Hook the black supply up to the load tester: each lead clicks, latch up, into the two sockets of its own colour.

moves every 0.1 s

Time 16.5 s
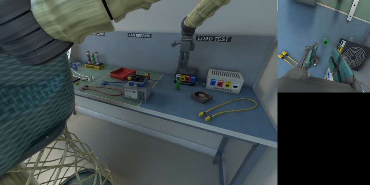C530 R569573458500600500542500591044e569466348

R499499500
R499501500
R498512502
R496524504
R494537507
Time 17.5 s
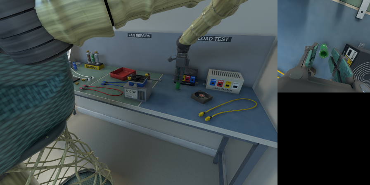C530 R567597461500600500542500591044e570477358

R499512500
R499509500
R499504500
hold
hold
hold
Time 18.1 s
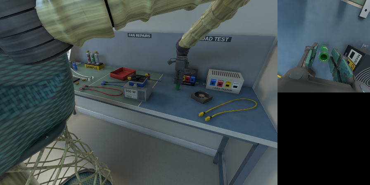C530 R566601461500600500542500591044e570479359

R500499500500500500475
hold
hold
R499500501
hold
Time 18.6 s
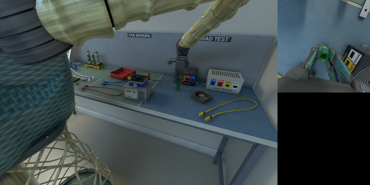C530 R566601461500600500542500591024e570479359

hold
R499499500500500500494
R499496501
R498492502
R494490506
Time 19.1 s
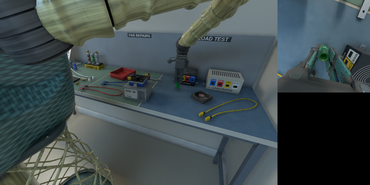C530 R566598461500600500542500591025e570478359

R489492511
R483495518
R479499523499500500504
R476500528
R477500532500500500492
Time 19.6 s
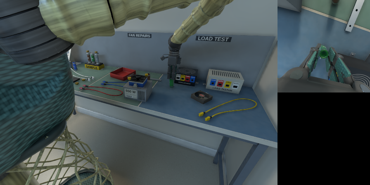C530 R555597473500600499542501591025e566477369

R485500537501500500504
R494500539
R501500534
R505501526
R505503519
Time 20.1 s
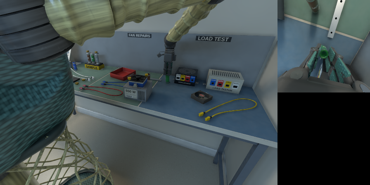C530 R553597490500600499542501591024e560481384

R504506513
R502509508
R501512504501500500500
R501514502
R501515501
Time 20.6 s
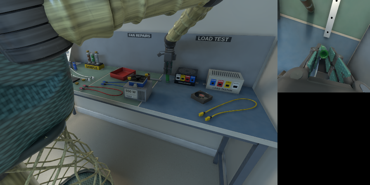C530 R554597493500600499542501591025e558483388

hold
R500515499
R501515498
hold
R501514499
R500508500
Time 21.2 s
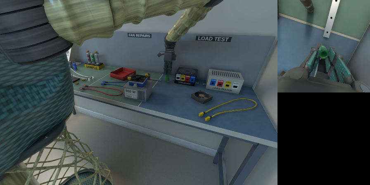C530 R554597493500600500542500591025e559483388

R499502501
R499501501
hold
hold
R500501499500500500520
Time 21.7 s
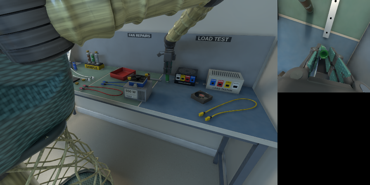C530 R553597494500600500542500591025e559483387

hold
hold
hold
hold
hold
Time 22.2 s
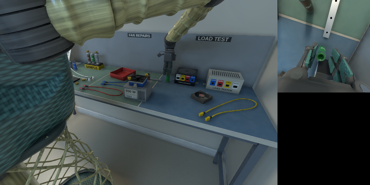C530 R554597494500600500542500591045e559483387

hold
hold
hold
hold
hold
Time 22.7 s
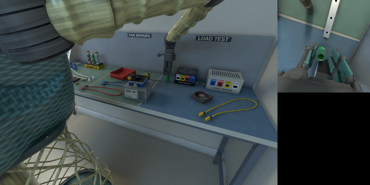C530 R554597494500600500542500591045e559483387

hold
hold
hold
hold
R499495500
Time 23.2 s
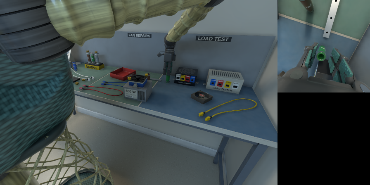C530 R554597493500600500542500591045e559483387

R499489500
R500482500
R500478498
R502482491499498501500
R505491480497495502500
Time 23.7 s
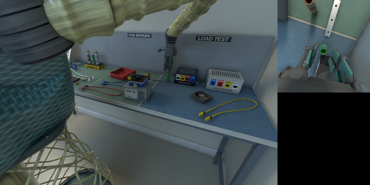C530 R554589491499600499540502592045e560478384

R509494468496492502500
R512493460495490502500
R513493453494488502500
R513495449493487502500
R514496446492487502500
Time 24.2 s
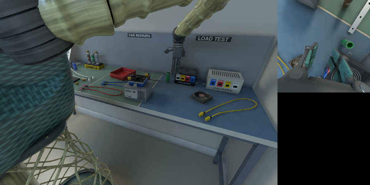C530 R562585467498599488520512597045e566475368

R515498445492487502500
R515499445492487502500
R515499446492487501500
R515500446492487500500
R514500446492487500500
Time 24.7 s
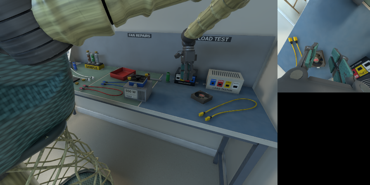C530 R572585438501597475496525597045e571473348

R515501445492486500500
R515503445492486499500
R515510447491486499500
R514516450491486498500
R513521455492487498500
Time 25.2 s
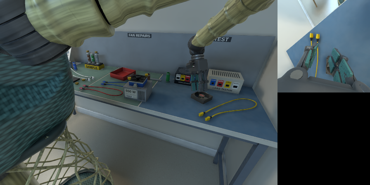C530 R581590410511592463473539588045e573472330

R511524462493488498500
R508523470494490498500
R505519479496492498500
R503514486497495499500
R502510491498496499500
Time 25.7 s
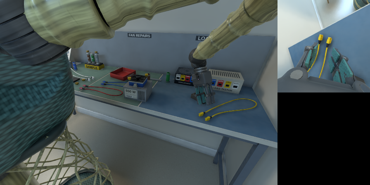C530 R585601397520589458461546580045e574476326

R501506495
hold
hold
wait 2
R500499501500500500472
hold
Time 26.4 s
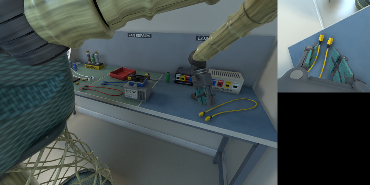C530 R585602396521588458460547579040e574476326

hold
hold
R499500500
R498506500
R496512500
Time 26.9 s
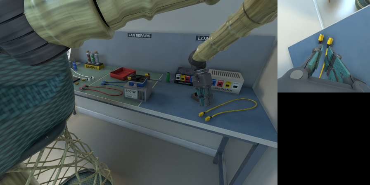C530 R585603396521588458460547579017e574476326

R495516500
R495516500
R496514500
R497511500500501500500
R498508500
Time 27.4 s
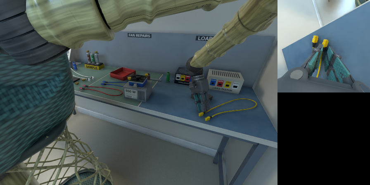C530 R583611396520588458461547579017e574480330

R500505500
R501504498
R502503496
R502503495
R502504494
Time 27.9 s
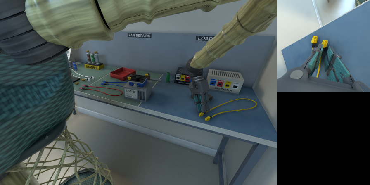C530 R583611395520588457461547579017e575480330

R502504494
R502505495
R502505496
R501506497502500500500
R501506498506500502500
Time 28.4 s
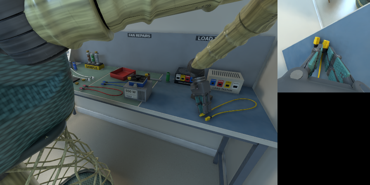C530 R585612393520588457461547579018e575480328

R500506500510500504500
R500507500511500504500
R499508501510500503500
R499510502514500505500
R498511503520501508500
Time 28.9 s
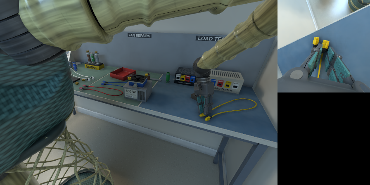C530 R585611392513595472457531585020e575482314

R498514503524501509507
R498516504524501509500
R497517505517501506500
R498519504
R500520500504501499510
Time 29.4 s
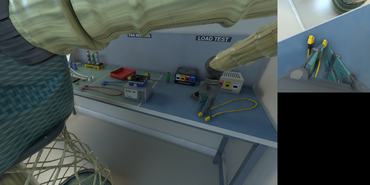C530 R584610394499600497455503589017e573488296

R501520498
R502519497503501499487
hold
R498513504
hold
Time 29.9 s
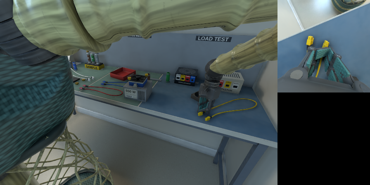C530 R584613394498600498455501589017e573489295

hold
hold
hold
hold
hold
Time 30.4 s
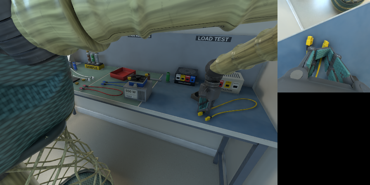C530 R584613394499600500455500589017e572489294

R501505498500501499511
R501502498
R501494499
R500484501498499498500
R499481503492499495500
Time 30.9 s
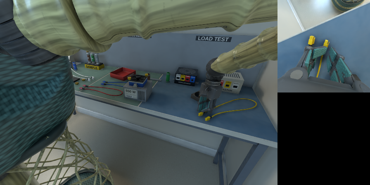C530 R585610393500600498456501590031e572488293

R498484507485500493500e507483537
R500487509480500491500
R500491508478500490500
R500492506480500491500
R500493505484500493500
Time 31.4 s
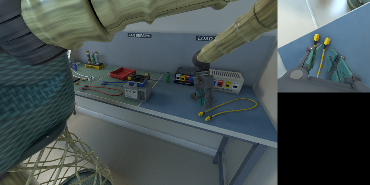C530 R585604396516593467459537583035e574478319

R500495504488500495500
R499497504491500496500
R499498503493500497500
R499498502495500498500
hold
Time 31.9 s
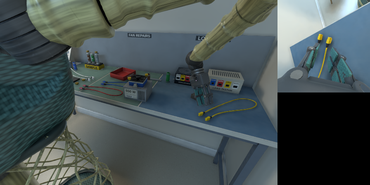C530 R584602398523585453462552576036e573475333

R499500500499500499500
R500500500
R500500500
hold
hold
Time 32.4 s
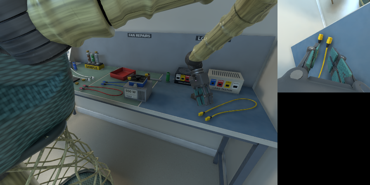C530 R585602398523585452462553576036e573475334

R499499500500500500481
hold
hold
hold
R499503499
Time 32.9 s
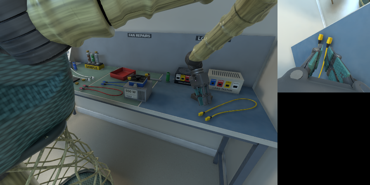C530 R584602398523585452462553576017e573475334

R498509498
R496515497500501500500
R496517496
R497515496
R497512498
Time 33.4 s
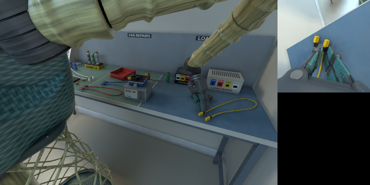C530 R583610396523585452463553576017e574479336

R498509499501501500500
R499507500
R500505499
R501504497502500501500
R502503495503500501500
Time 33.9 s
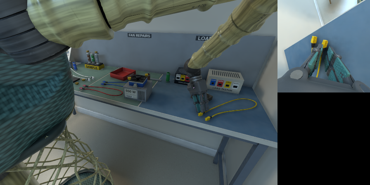C530 R583612396521586453463552577018e574480336

R502503494503500501500e501503485
R502504494503500501500e501504485
R502504495504500501500e501504484
R501505495
R501506496502500501500
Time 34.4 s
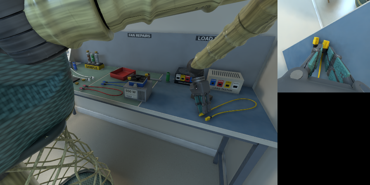C530 R584612393520588456462548579019e575481329

R500506499504499502500
R500505500509500503500
R499505500511500503500
R499506500509500503500
R499508502511501505500
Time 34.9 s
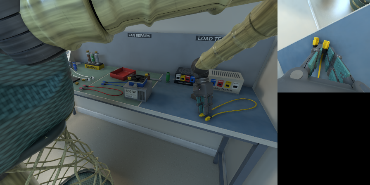C530 R585612392515593467459536584020e575482319

R498509504517501507500
R498509504522501508500
R498508502524501509496
R499507502518500508500
R499506502509500504500
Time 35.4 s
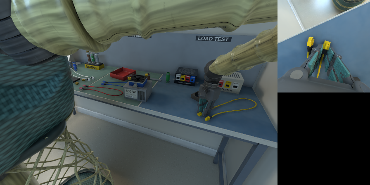C530 R584614393500600499457501590018e573490295

R499505502
hold
R499505502500500500496
R499505502500500500509
R499505501
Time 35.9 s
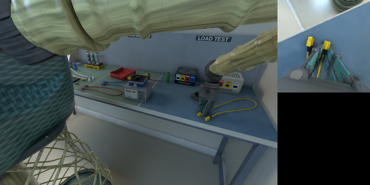C530 R584614393500600500457500590018e572490294

hold
hold
R499505501500501500490
hold
hold
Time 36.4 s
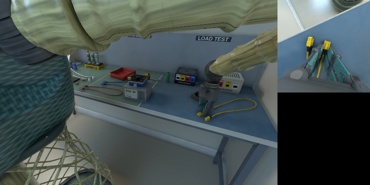C530 R584614393500600500457500590017e572490294

hold
R499499501
R499489501
R499474503500505500500
R498462507500513500500
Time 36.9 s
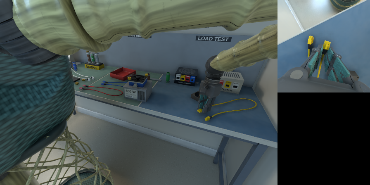C530 R584607394500600500463500593017e572489292

R497457512500521500500
R497456517499527500500e498487499
R497458520499531500500
R497462523500532500500
R496468527500533500500
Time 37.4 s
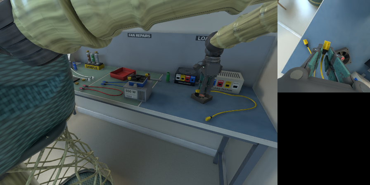C530 R582585404500600500516500599017e571481293

R495474530500532500500
R495481535500532500500
R495486539500533500500
R494492542500533500500
R493498544500532500500
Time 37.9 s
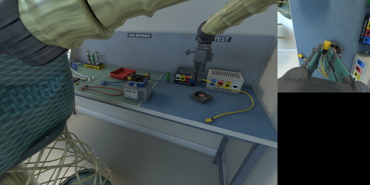C530 R579577424499600499570501571017e572472312

R492503544500532500500
R493507543501532499500
R494512540501532499500
R495517537500532500500
R494523535500533500500e499507543
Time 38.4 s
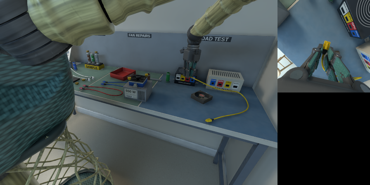C530 R575583446499600499598501518017e571469338

R495528532501533499500e499511539
R496529527501530499500
R497529522501526499500
R497525518501522500500
R498520514500517500500
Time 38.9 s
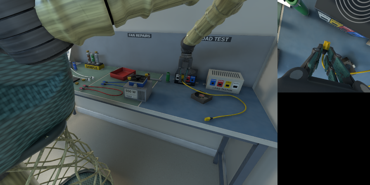C530 R572598460499600500595501469017e569475357

R498515509500512500500
R498510507500509499500
R499507504500506499500
hold
hold
